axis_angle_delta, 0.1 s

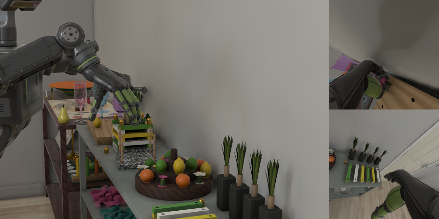R 433 -452 319, 0 0 -100, 98 -22 0, 96, tips 15 -12 123, 21 106 124, 4 106 125, -13 107 122, -28 104 102. L 372 828 73, -6 22 -97, -32 -93 -19, 12, tips 16 -33 124, 23 -58 125, 6 -60 125, -10 -40 61, -21 -40 55. Base. Camera 584 -1655 580, -2 98 -19, 100 2 1

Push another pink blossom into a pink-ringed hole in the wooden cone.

right position: 0.0 0.0 0.0
left position: 0.1 -0.1 2.0; rotation: -0.09 0.11 -0.99 0.5; gripper: 0.0; thumb: 0.0 -0.9 -0.2; index: 0.0 0.3 -0.1; middle: 0.0 0.6 -0.2; ring: 0.0 0.0 -0.2; little: 0.0 0.0 -0.2
base: 0.0 0.0 0.0
